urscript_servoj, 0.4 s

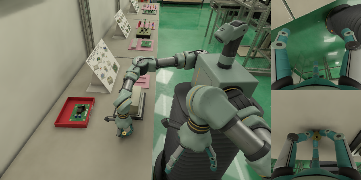R joints 88 0 -103 74 -116 91 -8, 512 65 17, 0 0 -100, -58 -82 0, 20, tips 0 -16 145, 17 9 146, -17 8 145. L joints 149 77 -112 122 -119 147 -101, 299 397 311, 0 0 -100, 0 -100 0, 142, tips 0 82 147, 71 -41 147, -71 -41 147. Torso joints 357. Base. Camera 492 703 823, -5 -79 -61, -100 5 1
servoj([1.5304, 0.0079, -1.8017, 1.2980, -2.0199, 1.5877, -0.1356]) # right
rq_move(219) # right
set_thumb([0.000, -0.016, 0.145]) # right
set_index([0.017, 0.009, 0.146]) # right
set_middle([-0.017, 0.008, 0.145]) # right
servoj([2.5927, 1.3372, -1.9622, 2.1230, -2.0812, 2.5667, -1.7621]) # left
rq_move(0) # left
set_thumb([0.000, 0.082, 0.147]) # left
set_index([0.071, -0.041, 0.147]) # left
set_middle([-0.071, -0.041, 0.147]) # left
set_torso([0.357])
set_base([0.000, 0.000, 0.0000])

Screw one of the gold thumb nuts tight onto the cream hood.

servoj([1.6026, 0.0231, -1.7903, 1.3364, -1.9765, 1.6256, -0.2325]) # right
rq_move(246) # right
set_thumb([0.000, 0.004, 0.134]) # right
set_index([-0.009, -0.006, 0.127]) # right
set_middle([0.010, -0.005, 0.128]) # right
set_base([0.000, 0.000, -0.0005])
